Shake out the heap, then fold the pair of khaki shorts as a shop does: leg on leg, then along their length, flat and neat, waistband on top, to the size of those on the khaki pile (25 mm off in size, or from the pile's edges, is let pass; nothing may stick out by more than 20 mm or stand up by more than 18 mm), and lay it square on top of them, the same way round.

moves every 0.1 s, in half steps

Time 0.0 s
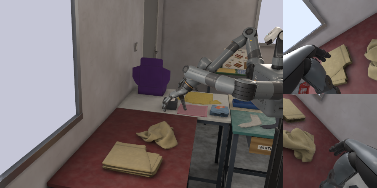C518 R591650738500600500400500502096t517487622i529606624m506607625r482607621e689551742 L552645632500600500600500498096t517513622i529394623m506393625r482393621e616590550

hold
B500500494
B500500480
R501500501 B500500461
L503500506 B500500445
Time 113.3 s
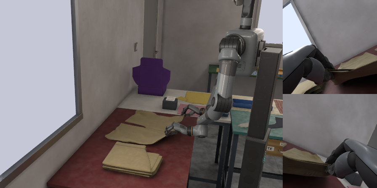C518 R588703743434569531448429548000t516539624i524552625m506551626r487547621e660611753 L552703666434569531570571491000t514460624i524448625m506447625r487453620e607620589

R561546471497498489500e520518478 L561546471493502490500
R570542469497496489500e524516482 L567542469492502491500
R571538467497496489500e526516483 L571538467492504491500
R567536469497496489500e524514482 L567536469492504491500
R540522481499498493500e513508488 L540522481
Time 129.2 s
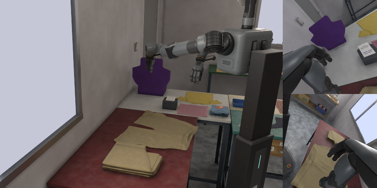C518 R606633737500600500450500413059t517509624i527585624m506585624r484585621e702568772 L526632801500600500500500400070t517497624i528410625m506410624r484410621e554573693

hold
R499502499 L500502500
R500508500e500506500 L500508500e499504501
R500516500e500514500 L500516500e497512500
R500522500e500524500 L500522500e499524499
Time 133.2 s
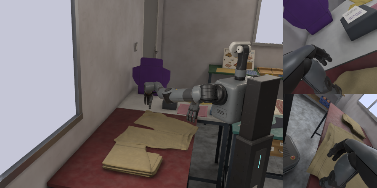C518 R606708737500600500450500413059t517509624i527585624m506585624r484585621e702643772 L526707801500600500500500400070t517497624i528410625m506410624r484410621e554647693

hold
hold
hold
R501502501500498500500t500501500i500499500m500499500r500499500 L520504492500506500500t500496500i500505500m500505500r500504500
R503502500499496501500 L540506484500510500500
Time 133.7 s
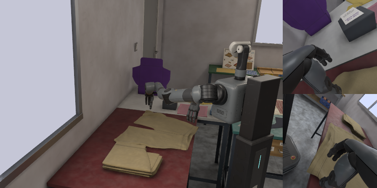C518 R606708737500600500451500413059t517509624i527584624m506584624r484585621e702643772 L529707800500600500497500400066t517495624i527413625m506413625r484412621e553648692

R504500499499494501500 L546506478500512500500t500496500r500504500
R504500499500494500500r500499500 L543504481499512499500m500501500
L526502489499508499500t500491500i500504500m500502500
Lt500499500i500501500m500501500
Lm500499500
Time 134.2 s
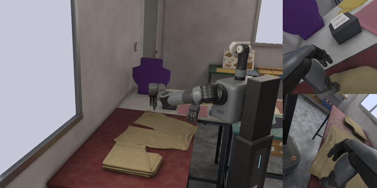C518 R607708737500600499454499411058t517510624i527584624m506584624r484584621e702643772 L536708797500600500491500400056t517489624i527417625m506416625r484415621e549651686

Li500498500m500499500
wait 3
L501498501
R501498499
hold
R500500500
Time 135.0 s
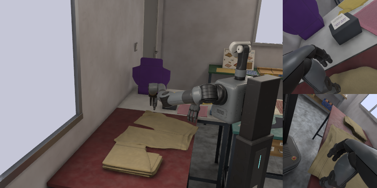C518 R607708737500600499454500411058t517510624i527584624m506584624r484584621e702643772 L536707797500600500491500400060t517491624i527415625m506415625r484415621e549651686

hold
R500506500 L500506500
R500518500e500516500 L500518500e499516499
R500534500e501534501 L501534499e499534499
R500542500e500542500 L500542500e499542499
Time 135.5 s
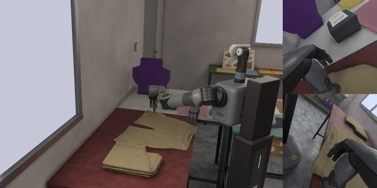C518 R607713737500600499454499411058t517510624i527584624m506584624r484584621e702647772 L536713797500600500491500400060t517491624i527415625m506415625r484415621e549655686

R500540500e501540501 L499540501e500540500
R500530500e501532501 L500530500e500532500
Le499516499
hold
hold
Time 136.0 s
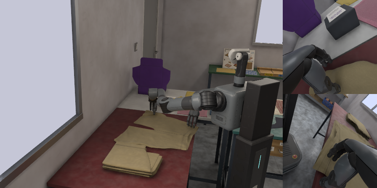C518 R607718737500600500454500411058t517510624i527584624m506584624r484584621e702654772 L536718797500600500491500400060t517491624i527415625m506415625r484415621e548662686

hold
hold
R500502500 L500502500
R501504499 L500504500
R501504499 L500504500
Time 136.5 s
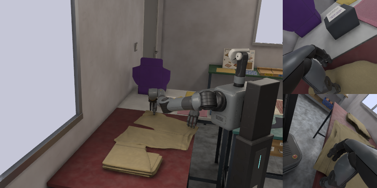C518 R607719737500600499454499411058t517510624i527584624m506584624r484584621e702654772 L536718797500600500491500400060t517491624i527415625m506415625r484415621e549662686

R500504500 L500504500
R500506500 L500504500
R500506500 L499506499
R500504500
R500504500 L500504500
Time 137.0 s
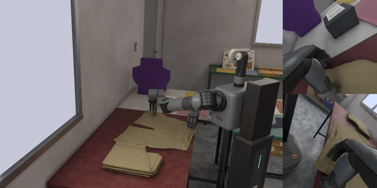C518 R607720737500600499454499411058t517510624i527584624m506584624r484584621e702654772 L536720797500600500491500400060t517491624i527415625m506415625r484415621e549662686

R500504500 L500504500
R500504500 L500504500
R500504500 L500504500
R500506500 L501504499
L501504499
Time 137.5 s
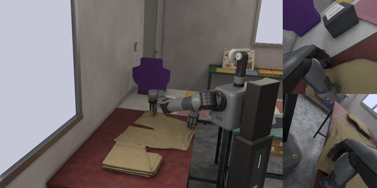C518 R607721737500600499454499411058t517510624i527584624m506584624r484584621e702655772 L536721797500600500491500400060t517491624i527415625m506415625r484415621e549663686

R500504500 L500504500
R500504500 L500504500
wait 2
R500504500 L500502500
Ri500499501 L500504500
hold
R500506500 L500506500
Rm500500501
